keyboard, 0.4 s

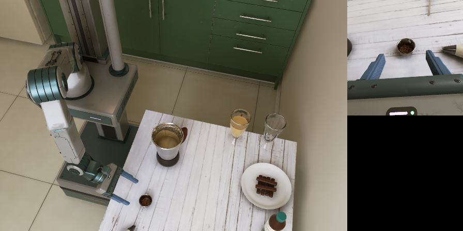R -160 1191 505, 78 58 -24, -29 0 -96, 81. Camera 1259, 0 81 59, 100 0 0

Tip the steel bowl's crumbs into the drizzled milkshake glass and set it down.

> a1 f3 s1
